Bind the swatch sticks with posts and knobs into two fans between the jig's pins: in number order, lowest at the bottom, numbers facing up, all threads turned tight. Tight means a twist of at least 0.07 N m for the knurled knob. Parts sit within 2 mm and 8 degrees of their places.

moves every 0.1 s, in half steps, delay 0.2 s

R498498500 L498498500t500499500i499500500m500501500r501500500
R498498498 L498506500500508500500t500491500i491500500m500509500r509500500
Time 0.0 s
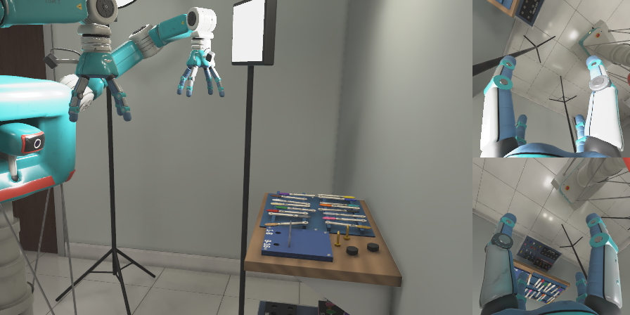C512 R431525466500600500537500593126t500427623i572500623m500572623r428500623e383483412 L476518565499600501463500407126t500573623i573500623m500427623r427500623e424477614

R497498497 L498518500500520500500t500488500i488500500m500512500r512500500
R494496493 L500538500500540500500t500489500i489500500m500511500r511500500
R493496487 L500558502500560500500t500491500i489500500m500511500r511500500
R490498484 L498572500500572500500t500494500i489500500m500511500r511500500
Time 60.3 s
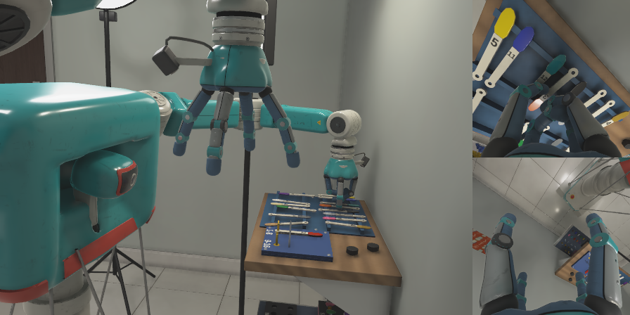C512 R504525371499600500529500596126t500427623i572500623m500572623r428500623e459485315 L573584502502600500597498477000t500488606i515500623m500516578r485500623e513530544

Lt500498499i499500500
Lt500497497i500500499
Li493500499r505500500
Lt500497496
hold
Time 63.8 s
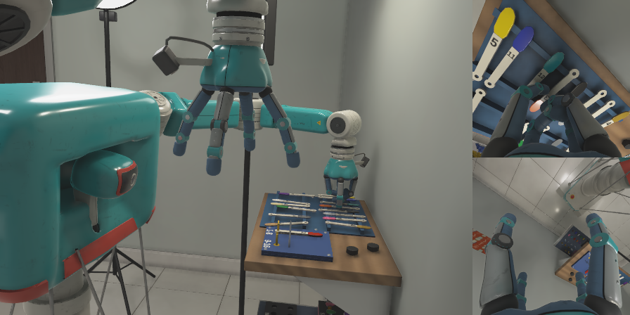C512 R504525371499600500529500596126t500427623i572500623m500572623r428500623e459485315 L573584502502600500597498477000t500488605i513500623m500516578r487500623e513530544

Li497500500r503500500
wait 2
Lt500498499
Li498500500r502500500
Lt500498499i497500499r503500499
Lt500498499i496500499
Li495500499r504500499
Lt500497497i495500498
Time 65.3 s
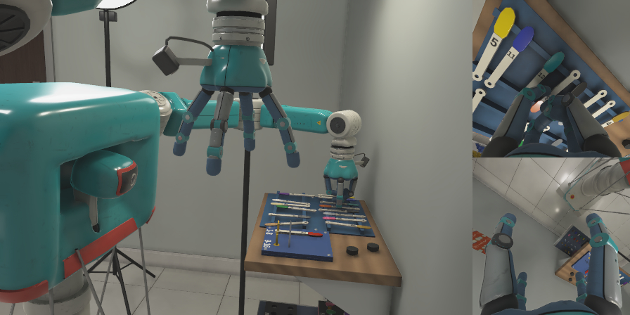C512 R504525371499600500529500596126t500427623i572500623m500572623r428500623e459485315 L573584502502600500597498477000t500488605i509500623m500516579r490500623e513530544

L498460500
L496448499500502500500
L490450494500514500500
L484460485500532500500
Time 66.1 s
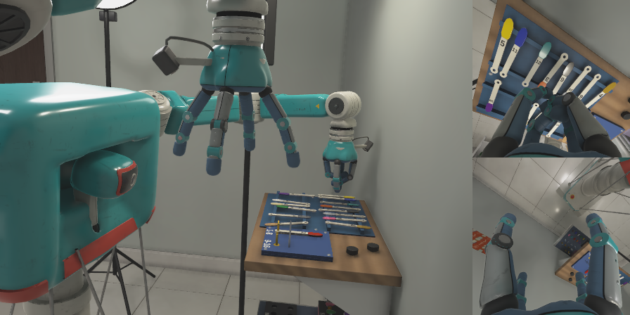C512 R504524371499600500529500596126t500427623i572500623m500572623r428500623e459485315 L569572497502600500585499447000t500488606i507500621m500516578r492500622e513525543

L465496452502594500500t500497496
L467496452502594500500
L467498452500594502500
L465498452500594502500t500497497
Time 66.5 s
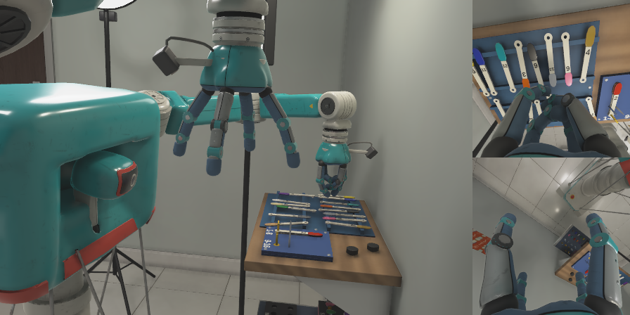C512 R504525371499600500529500596126t500427623i572500623m500572623r428500623e459485315 L562572487501600500532500405000t500488606i510500623m500515579r490500623e515524541

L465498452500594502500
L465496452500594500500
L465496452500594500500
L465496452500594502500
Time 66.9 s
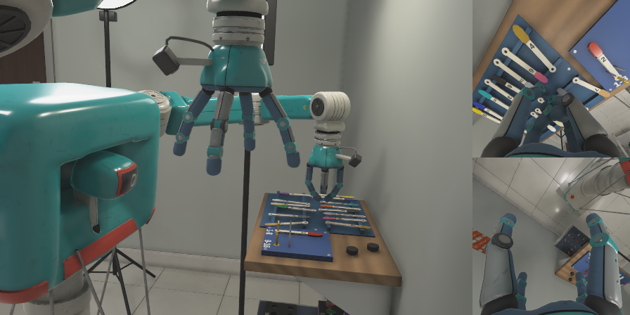C512 R504524371499600500529500596126t500427623i572500623m500572623r428500623e459485315 L555572477500600500463500407000t500488605i510500623m500516578r490500623e517526537

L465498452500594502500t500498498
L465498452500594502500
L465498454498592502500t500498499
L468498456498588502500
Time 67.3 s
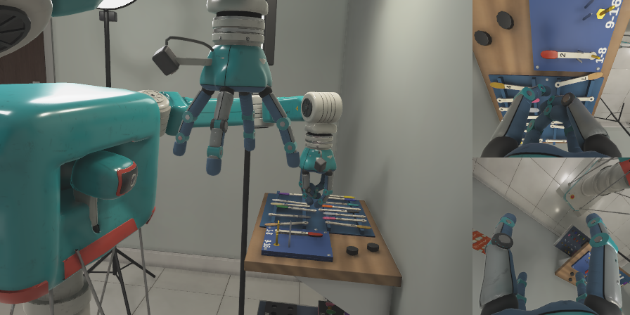C512 R504525371499600500529500596126t500427623i572500623m500572623r428500623e459485315 L548572466499600500411500454000t500488605i510500623m500516578r490500623e521527531

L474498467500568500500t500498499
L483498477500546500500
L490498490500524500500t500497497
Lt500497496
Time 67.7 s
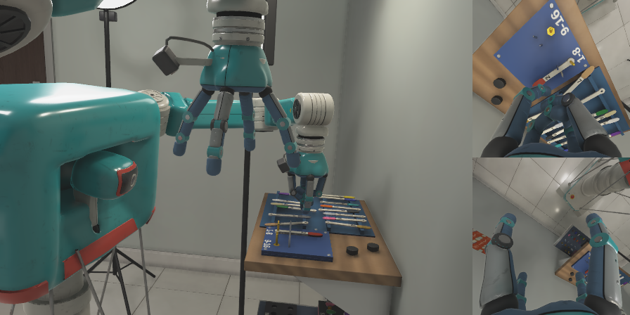C512 R504525371499600500529500596126t500427623i572500623m500572623r428500623e459485315 L542572458499600500400499509000t500489607i510500623m500516579r490500623e523528526

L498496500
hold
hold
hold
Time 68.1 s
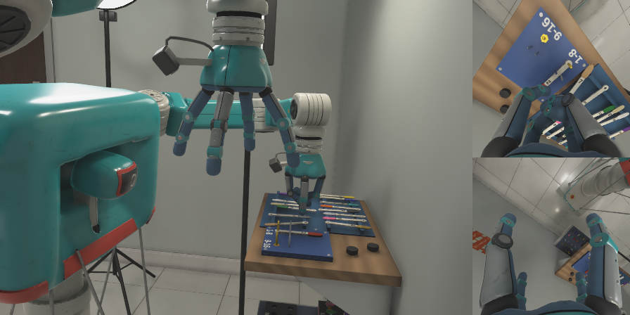C512 R504525371499600500529500596126t500427623i572500623m500572623r428500623e459485315 L541572457499600501401499516000t500488605i510500623m500516578r490500623e523528526

L504498509500482500500
L513498520500462500500
L522498534500436498500
L530498545500416498500t500498499
L533500550500404498500
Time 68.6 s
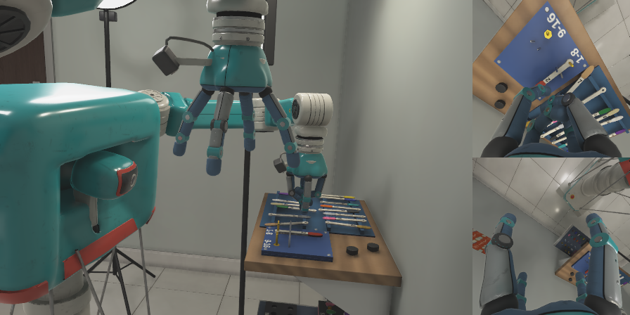C512 R504525371499600500529500596126t500427623i572500623m500572623r428500623e459485315 L543572460499600500400499496000t500488605i510500623m500516578r490500623e522528529

L534500552500402498500t500498499
L534498552500400498500t500498499
L534498552500400498500
L533498550500402498500t500497497
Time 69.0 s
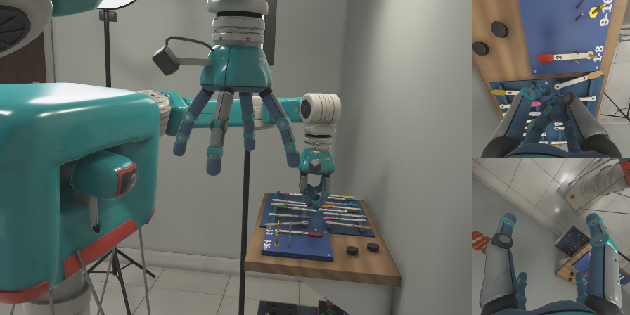C512 R504525371499600500529500596126t500427623i572500623m500572623r428500623e459485315 L551573470500600500427500432000t500488606i510500623m500516578r490500623e518527535

L533498550498402498500t500497496e486488521
Re498494500 L533500550498400498500
L534498552498400498500
L534498552498402498500
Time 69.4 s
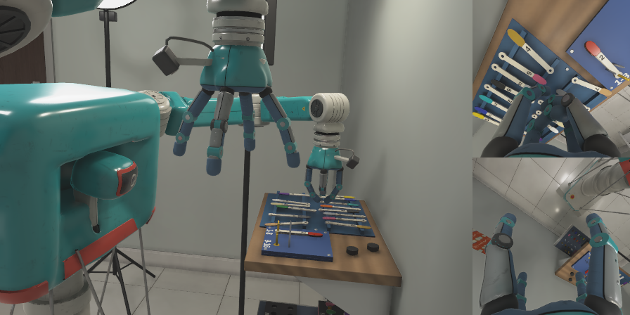C512 R504525371499600500529500596126t500427623i572500623m500572623r428500623e458485315 L558573481501600499492499400000t500488605i510500623m500516579r490500623e515525540

L533500550498402498500
L533498550500400498500
L531500550498402498500
L528506545498412498500
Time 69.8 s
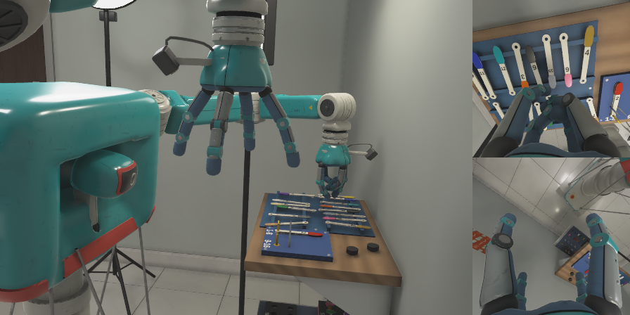C512 R504525371499600500529500596126t500427623i572500623m500572623r428500623e458485315 L566573492502600499562498421000t500488605i510500623m500516578r490500623e513524543

L525512538498426498500t500498499
L517516523498452498500
L509516512500478498500t500498499
L503510503500492500500t500498499
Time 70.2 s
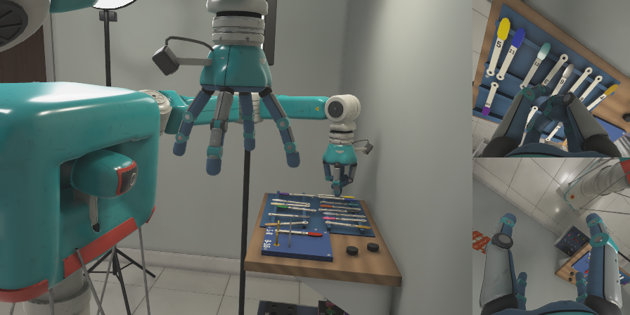C512 R504525371499600500529500596126t500427623i572500623m500572623r428500623e458485315 L573576501503600499596497471000t500488605i510500623m500516578r490500623e512525544

hold
Lt500497497
Lt500497496
hold
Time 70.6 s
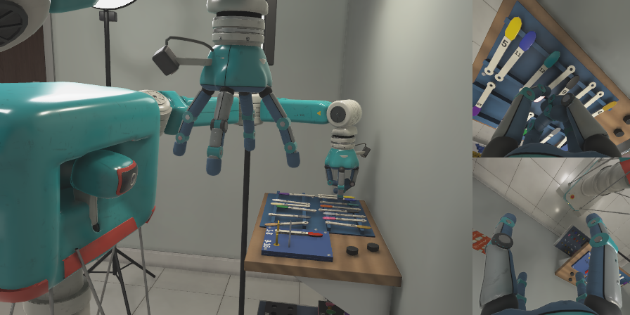C512 R504525371499600500529500596126t500427623i572500623m500572623r428500623e458485315 L573578502503600499597497476000t500488605i510500623m500516578r490500623e512526544

L498496500
hold
hold
Li505500500r495500500
hold
Lt500498499
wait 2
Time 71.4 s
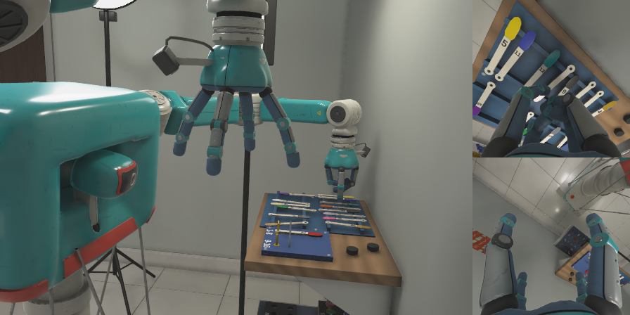C512 R504525371499600500529500596126t500427623i572500623m500572623r428500623e458485315 L573578502503600499597497476000t500488605i513500623m500516578r487500623e512526544

Lt500498499i501500500
Lt500498499
hold
Lt500497497
Lt500497496
hold
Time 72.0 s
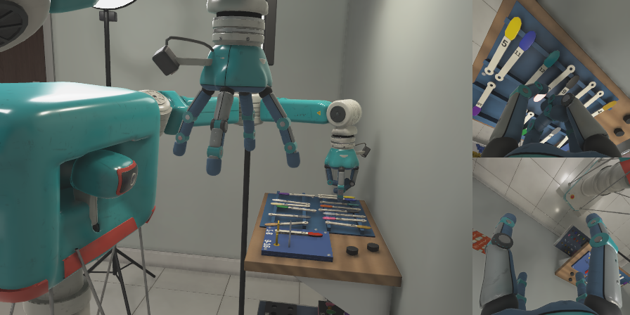C512 R504525371499600500529500596126t500427623i572500623m500572623r428500623e458485315 L573578502503600499597497476000t500488605i515500623m500516578r485500623e512526544

hold
L498504500
L498514502
L500524502
L500526502500502500500
L498522500
L498514500t500498499
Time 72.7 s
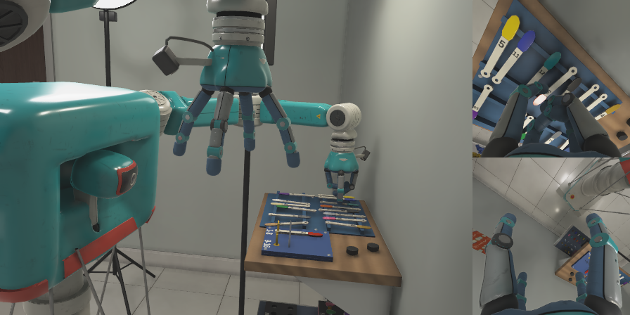C512 R504525371499600500529500596126t500427623i572500623m500572623r428500623e458485315 L574582502503600499597497476000t500488605i515500623m500516578r485500623e512528544

hold
Lt500498499
L498498500t500498499
hold
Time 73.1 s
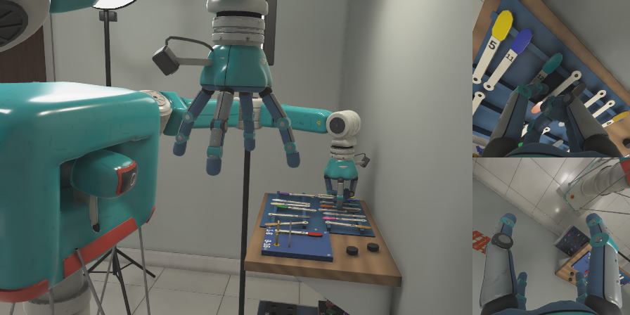C512 R504525371499600500529500596126t500427623i572500623m500572623r428500623e458485315 L574585502503600499597497475000t500488606i515500623m500516578r485500623e512529544

Lt500497497i495500500r505500500
Lt500497496
hold
hold
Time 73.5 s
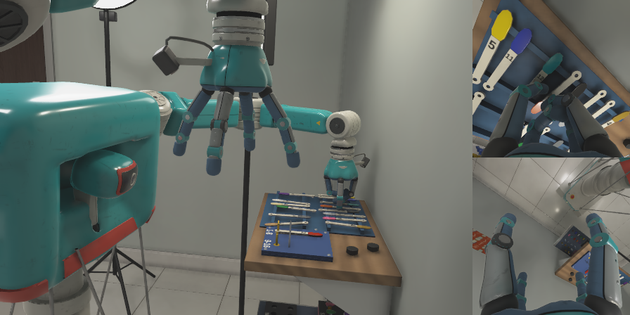C512 R504525371499600500529500596126t500427623i572500623m500572623r428500623e458485315 L574585502503600499597497475000t500488606i514500623m500516579r487500623e512529544

hold
Li497500499r502500499
Lr503500499
Li496500498r504500498
Li495500498r505500498
Lt500498499
Li495500498r505500498
hold
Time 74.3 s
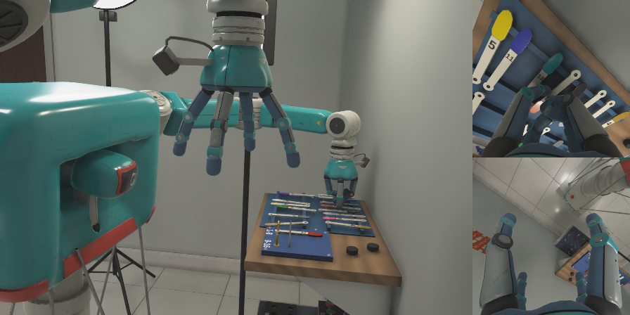C512 R504525371499600500529500596126t500427623i572500623m500572623r428500623e458485315 L574585502503600499597497475000t500488606i510500623m500516578r490500623e512529544

hold
L498488500
L498476500
L498458500
L498448498500502500500
L492450493502514500500
L484458485502530500500
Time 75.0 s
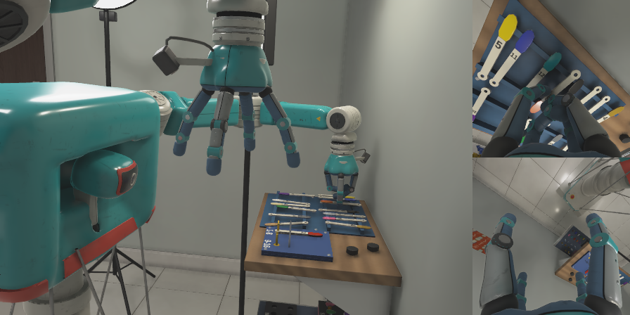C512 R504525371499600500529500596126t500427623i572500623m500572623r428500623e458485315 L574579502503600499597496475000t500488606i510500623m500516579r490500623e512526544

L476474473502556502500
L469488462502578502500
L467496454502588502500
L467498452502592502500
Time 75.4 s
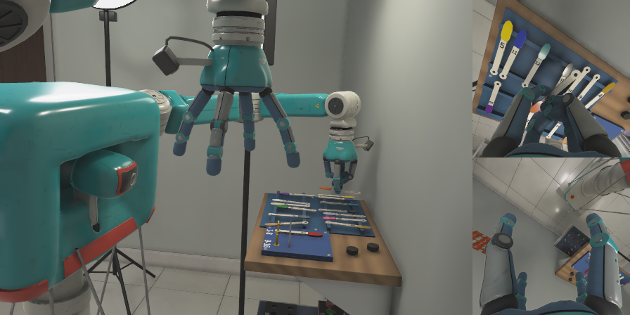C512 R504524371499600500529500596126t500427623i572500623m500572623r428500623e458485315 L570572498503600500584497447000t500488606i510500623m500516578r490500623e513524544

L465498450502594502500
L465498450500594502500
L465496452500594502500
L465496452500594502500
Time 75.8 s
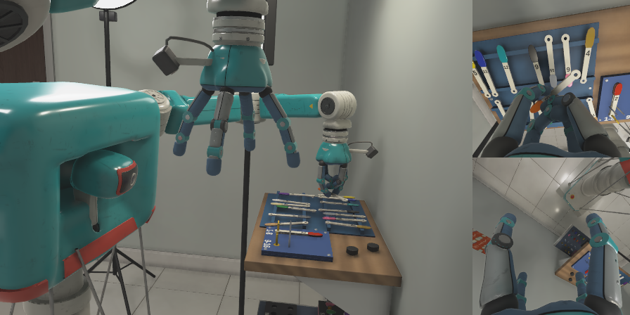C512 R504525371499600500529500596126t500427623i572500623m500572623r428500623e458485315 L563572487501600500531499405000t500488606i510500623m500516578r490500623e515525541

L465498452500594502500
L465498452500594502500
L465498452500594502500
L465498452500594502500
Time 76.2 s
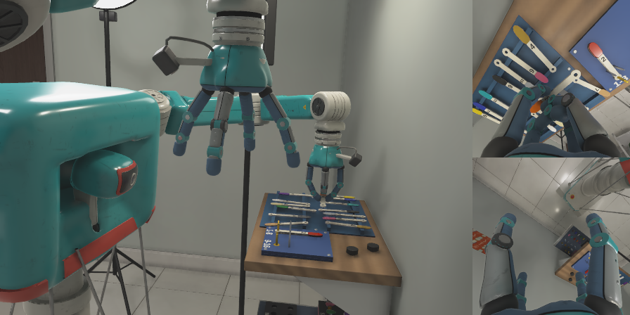C512 R504525371499600500529500596126t500427623i572500623m500572623r428500623e458485315 L555572477500600500462499407000t500488606i510500623m500516579r490500623e517526537

L465498452500594502500
L465496452498594502500
L465496452498592502500
L466498456498586502500
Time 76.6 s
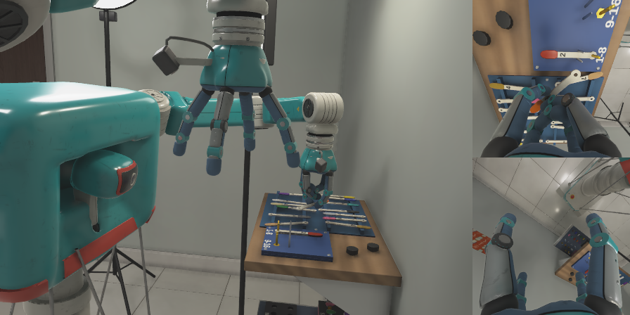C512 R504525371499600500529500596126t500427623i572500623m500572623r428500623e458485315 L548572466498600500411499454000t500488606i510500623m500516578r490500623e521528531

L474498465498568502500
L483496477498546502500
L490496490498522500500
L495498497500506500500
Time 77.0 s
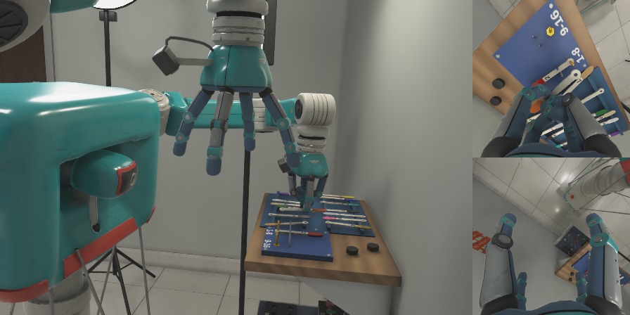C512 R504525371499600500529500596126t500427623i572500623m500572623r428500623e458485315 L542572458497600501400497509000t500488606i510500623m500516578r490500623e523529526

L498498500500500500500
hold
hold
hold
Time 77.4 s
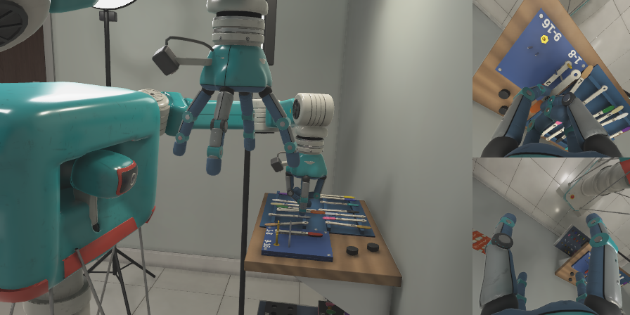C512 R504525371499600500529500596126t500427623i572500623m500572623r428500623e458485315 L541572457497600500401497515000t500488606i510500623m500516578r490500623e523529525

L498504500
L496510501
L496518501
L496522501
L496522501
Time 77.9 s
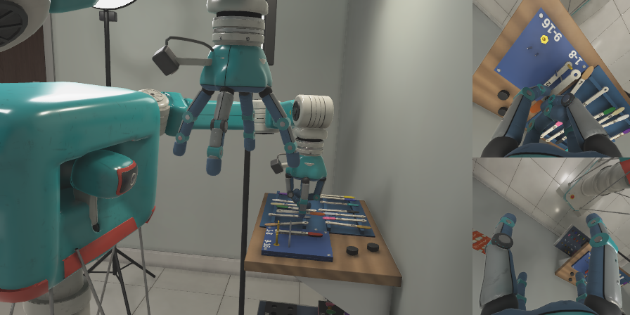C512 R504525371499600500529500596126t500427623i572500623m500572623r428500623e458485315 L541574457496600500401496515000t500488606i510500623m500516578r490500623e523530526

L498520500
L498522500
L498524500
L498520500
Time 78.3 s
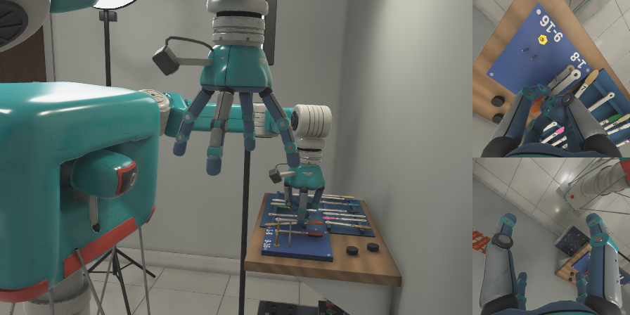C512 R504525371499600500529500596126t500427623i572500623m500572623r428500623e458485315 L540579457496600500401496515000t500488606i510500623m500516578r490500623e523533526

L500514500
L500506500
hold
hold
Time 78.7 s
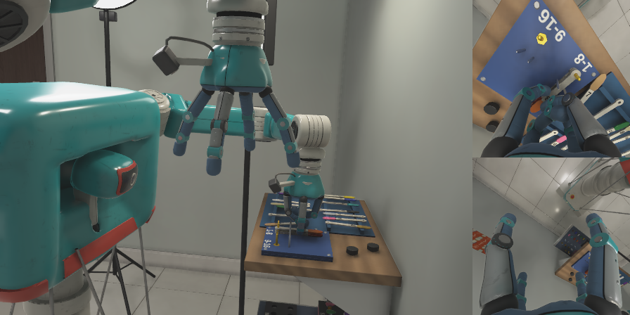C512 R504525371499600500529500596126t500427623i572500623m500572623r428500623e458485315 L540584457496600500401496515000t500488606i510500623m500516578r490500623e522535526

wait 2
Lt500497496i506500500r494500500
Li509500500r491500500
Lt500497497
Li505500500r495500500
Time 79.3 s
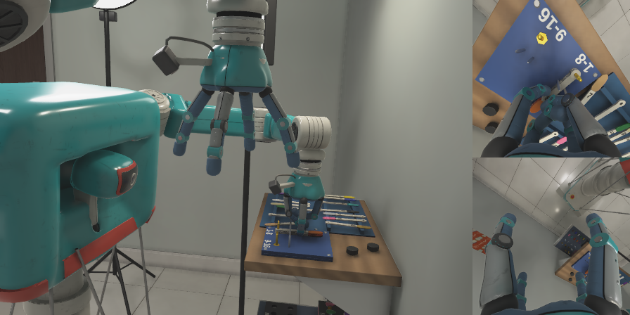C512 R504525371499600500529500596126t500427623i572500623m500572623r428500623e458485315 L540584457496600500401496515000t500488605i512500623m500516578r488500623e522535526

Li499500500r501500500
hold
Lt500498499r503500500
hold
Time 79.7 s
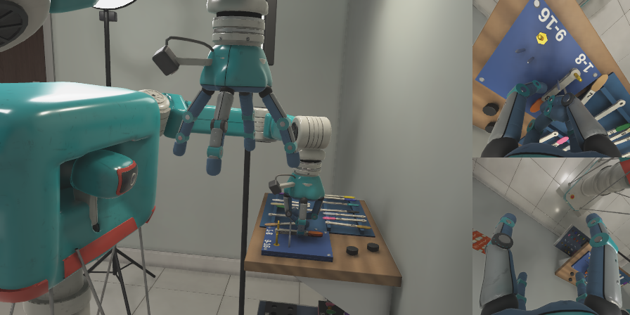C512 R504525371499600500529500596126t500427623i572500623m500572623r428500623e458485315 L540584457497600500401496515000t500488605i517500623m500516578r483500623e522535526

Li499500500
Lt500498499
Lt500498499
hold
L498496500t500497497
L498486500t500497496
L498474502
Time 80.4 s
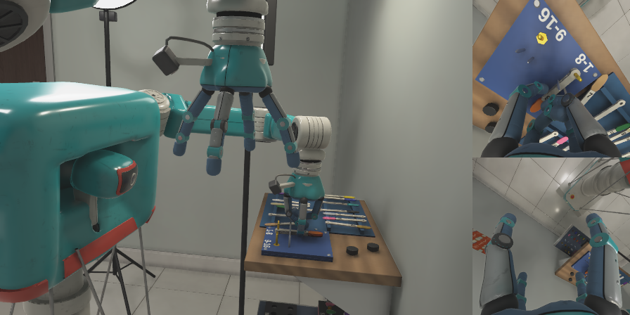C512 R504525371499600500529500596126t500427623i572500623m500572623r428500623e458485315 L540584457497600500401496515000t500489607i515500623m500515579r485500623e522535526

L505460503
L514450507500502498500t500497497
L541460520500504498500
L569476534499508496500
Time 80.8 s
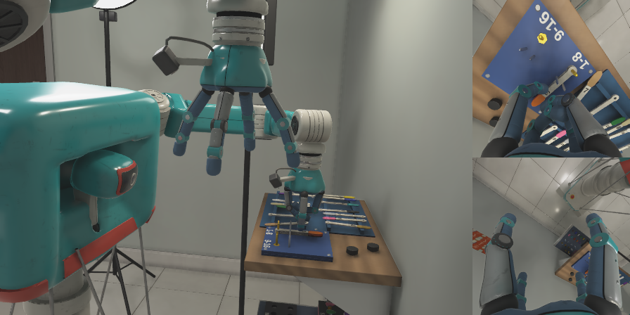C512 R504525371499600500529500596126t500427623i572500623m500572623r428500623e458485315 L541578457497600500401497515000t500488605i515500623m500516578r485500623e523531526

L589490542499510496500t500498498
L598494544499510494500
L589504542499510494500t500498499
L573512535501508496500
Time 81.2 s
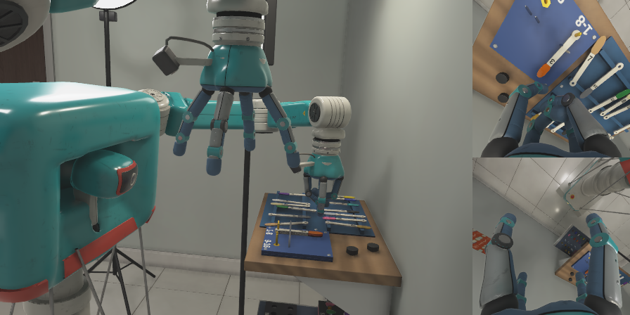C512 R504525371499600500529500596126t500427623i572500623m500572623r428500623e458485315 L557574465499600500402499521000t500488605i515500623m500516578r485500623e523529527

L544516523502504498500t500498499
L518514508500502498500t500498499
L502508502
L498502500t500497497
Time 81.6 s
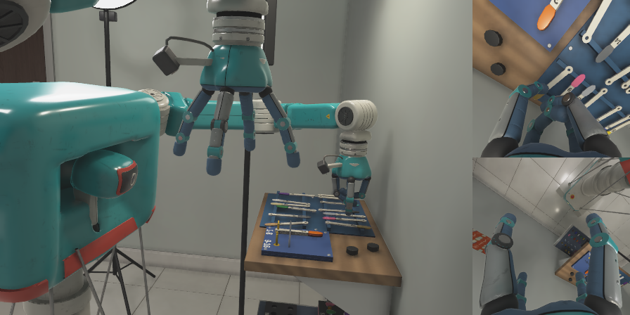C512 R504525371499600500529500596126t500427623i572500623m500572623r428500623e458485315 L571577471501600500403501526000t500488606i515500623m500516578r485500623e523530525

L498498500t500497496
hold
hold
L498504500500500498500
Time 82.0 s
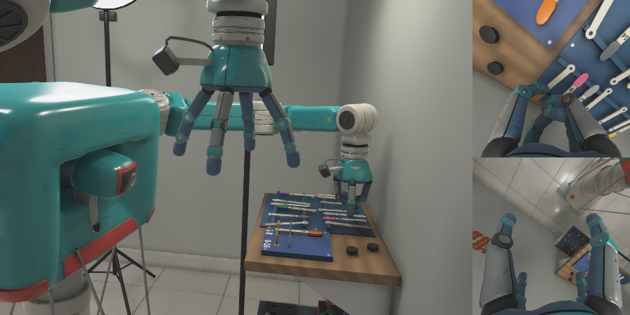C512 R504525371499600500529500596126t500427623i572500623m500572623r428500623e458485315 L571578471502600499403502526000t500488605i515500623m500516578r485500623e523530525

L498512498500502498500
L498522498500502498500
L499526496500502498500
L498522498
L498514500t500498499
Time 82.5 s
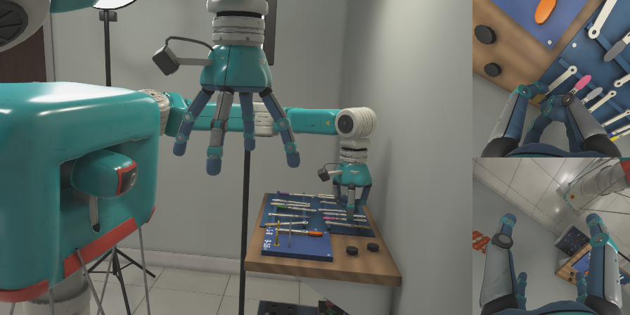C512 R504525371499600500529500596126t500427623i572500623m500572623r428500623e458485315 L571582470503600499404503527000t500488605i515500623m500516578r485500623e523532526

hold
Lt500498499
Lt500498499
hold
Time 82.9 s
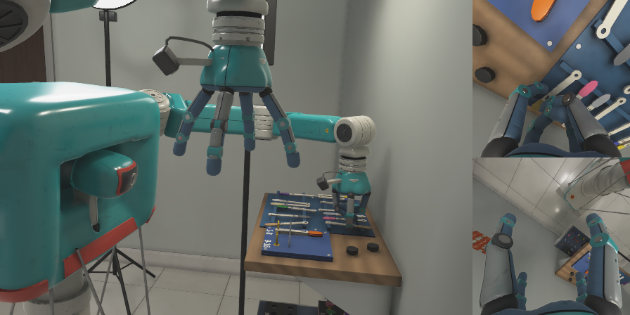C512 R504525371499600500529500596126t500427623i572500623m500572623r428500623e458485315 L571585470503600499404503527000t500488606i515500623m500516578r485500623e523533526

Lt500497497i495500500r505500500
Lt500497496
hold
hold
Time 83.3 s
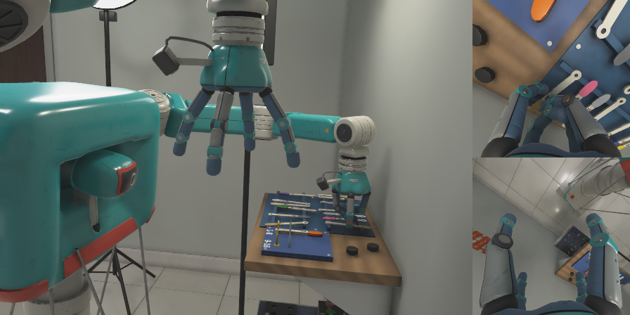C512 R504525371499600500529500596126t500427623i572500623m500572623r428500623e458485315 L571585470503600499404503527000t500488606i513500623m500516578r488500623e523533526

hold
Li498500499r502500499
Li497500499r503500499
Li496500498r504500498
Li495500498r505500498
Lt500498499i495500498
Lr505500498
Lt500498499i494500498
Lt500498499
Li502500500r498500500
Lt500497497i504500500r496500500
Lt500497496i506500499r496500500
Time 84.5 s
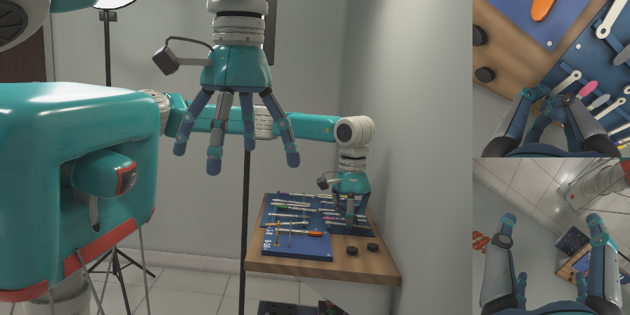C512 R504525371499600500529500596126t500427623i572500623m500572623r428500623e458485315 L571584470503600499404503527000t500489607i510500624m500516578r489500624e523533526

hold
Li501500500r499500500
Lr501500500
hold
